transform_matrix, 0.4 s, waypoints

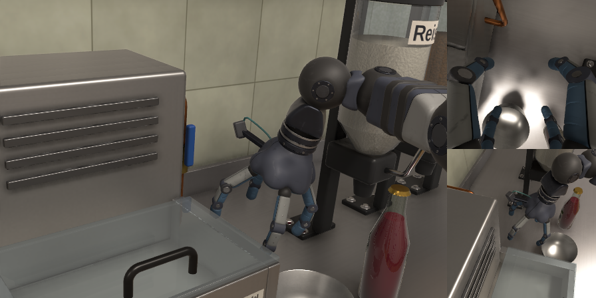R 430 -78 119, 30 9 -95, -48 -85 -23, 123, tips 0 -70 147, 69 0 147, 0 69 147, -69 0 147. Camera -94 446 512, 72 -60 -35, -62 -78 7
matrix: 0.825 -0.478 0.302 0.430 -0.524 -0.847 0.091 -0.078 0.212 -0.233 -0.949 0.119; gripper: 0.123; thumb: 0.000 -0.070 0.147; index: 0.069 0.000 0.147; middle: 0.000 0.069 0.147; ring: -0.069 0.000 0.147

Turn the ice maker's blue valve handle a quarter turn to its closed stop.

matrix: 0.716 -0.439 0.542 0.440 -0.587 -0.799 0.129 -0.063 0.376 -0.411 -0.830 0.148; gripper: 0.098; thumb: 0.000 -0.060 0.147; index: 0.051 0.000 0.147; middle: 0.000 0.052 0.147; ring: -0.052 0.000 0.147
